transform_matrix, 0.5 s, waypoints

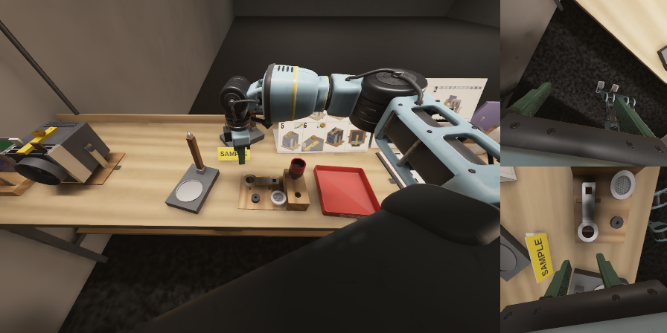R 555 -155 946, 0 -1 -100, -98 20 0, 44. L 412 467 1143, 0 0 -100, 0 -100 0, 110. Base. Head -22 48. Camera 170 -30 1345, 61 -25 -75, -38 -92 0
right matrix: -0.204 -0.979 -0.004 0.555 -0.979 0.204 -0.006 -0.155 0.007 0.003 -1.000 0.946; gripper: 0.044
left matrix: 1.000 0.000 0.002 0.412 0.000 -1.000 -0.003 0.467 0.002 0.003 -1.000 1.143; gripper: 0.110
base: 0.000 0.000 0.000
head: -0.393 0.846

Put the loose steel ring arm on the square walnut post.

right matrix: -0.420 -0.907 -0.004 0.510 -0.907 0.420 -0.006 -0.226 0.007 0.002 -1.000 0.857
left matrix: 1.000 0.000 0.002 0.412 0.000 -1.000 -0.002 0.467 0.002 0.002 -1.000 1.143
head: -0.391 0.846
